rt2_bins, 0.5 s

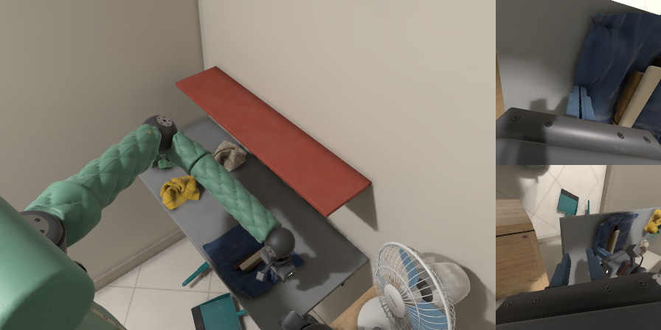R 531 -69 124, 14 55 -83, -31 82 49, 30. L 621 104 14, -1 0 -100, -6 100 0, 1. Base. Camera 208 -330 1164, 39 57 -72, 82 -57 0

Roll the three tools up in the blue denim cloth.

0 128 128 128 128 128 128 184 128 132 136 129 127 129 181 128 128 128
